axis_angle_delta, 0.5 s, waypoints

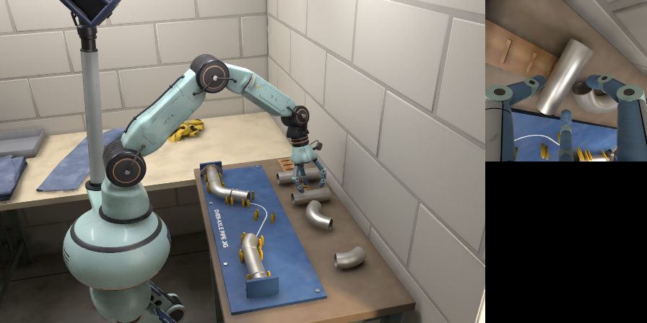R 576 -121 63, 7 -28 -96, -25 -93 26, 65, tips 0 -41 147, 35 20 147, -35 20 147. Base. Camera -200 -1234 861, 38 80 -46, 90 -44 -4

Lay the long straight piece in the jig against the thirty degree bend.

position: 0.2 -1.3 -3.8; gripper: 7.0; thumb: 0.0 -0.3 0.0; index: 0.2 0.1 0.0; middle: -0.3 0.1 0.0
